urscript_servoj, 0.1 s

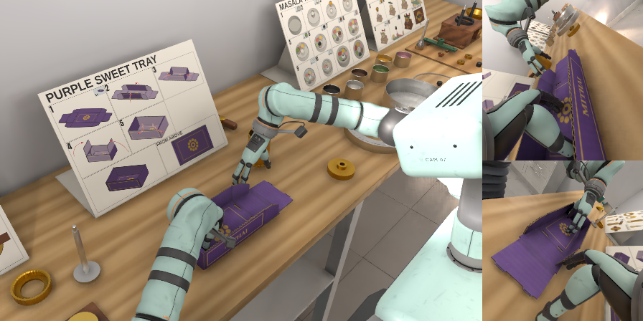R joints 76 48 -50 78 124 -94 -18, 576 -140 32, -1 -14 -99, 6 99 -14, 81, tips 13 -10 103, 18 89 104, 3 90 105. L joints 60 42 -38 107 89 -86 23, 517 64 14, 5 2 -100, -46 89 -1, 69, tips 12 3 104, 17 -80 105, 3 -77 105. Torso joints 182. Base. Camera 45 518 784, 51 -58 -64, -72 -69 4
servoj([1.3321, 0.8415, -0.8658, 1.3696, 2.1666, -1.6358, -0.3062]) # right
rq_move(0) # right
set_thumb([0.013, -0.010, 0.103]) # right
set_index([0.018, 0.089, 0.104]) # right
set_middle([0.003, 0.090, 0.105]) # right
servoj([1.0437, 0.7349, -0.6694, 1.8650, 1.5585, -1.5095, 0.4042]) # left
rq_move(37) # left
set_thumb([0.012, 0.003, 0.104]) # left
set_index([0.017, -0.080, 0.105]) # left
set_middle([0.003, -0.077, 0.105]) # left
set_torso([0.182])
set_base([0.000, 0.000, 0.0000])

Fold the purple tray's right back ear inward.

servoj([1.3101, 0.8743, -0.8723, 1.4952, 2.1492, -1.6046, -0.2309]) # right
set_thumb([0.013, -0.010, 0.104]) # right
set_index([0.018, 0.089, 0.105]) # right
set_middle([0.003, 0.090, 0.106]) # right
servoj([1.0321, 0.7260, -0.6799, 1.8482, 1.5470, -1.5055, 0.3884]) # left
set_thumb([0.013, 0.002, 0.105]) # left
set_index([0.018, -0.079, 0.106]) # left
set_middle([0.003, -0.080, 0.106]) # left
set_torso([0.181])
set_base([0.000, 0.000, -0.0002])
